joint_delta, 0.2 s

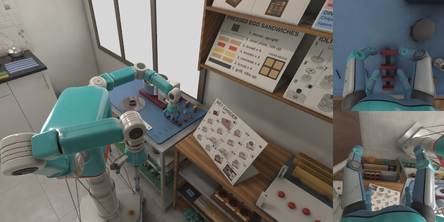R joints 9 147 9 107 -31 87 109, 315 -367 395, 0 0 -100, 0 100 0, 126, tips 0 -73 123, 72 0 123, 0 72 123, -72 0 123. L joints 76 59 -86 85 -90 78 124, 499 342 34, -8 11 -99, 13 99 10, 62, tips 0 38 123, 38 0 123, 0 -38 123, -38 0 123. Torso joints 417. Base. Camera 384 -833 1035, 5 78 -63, 100 -7 0

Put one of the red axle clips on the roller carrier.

Ri500500500r500500500 L493496498496495492500499t500500500i500500500r500500499 B500500500
